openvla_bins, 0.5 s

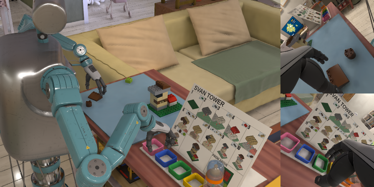R 73 204 1452, 0 87 50, 90 -21 37, 57, tips 15 10 124, 21 83 125, 4 83 125. L -243 -18 2012, -1 86 50, -81 -30 51, 90, tips 15 6 124, 22 -99 126, 4 -100 126. Base. Camera 1852, 1 -87 -50

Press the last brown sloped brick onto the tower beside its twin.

128 128 128 128 128 128 152 128 128 128 128 128 128 128 128 128 130 148 140 128 128 128 120 128 113 128 128 144 129 128 143 128 128 128 128
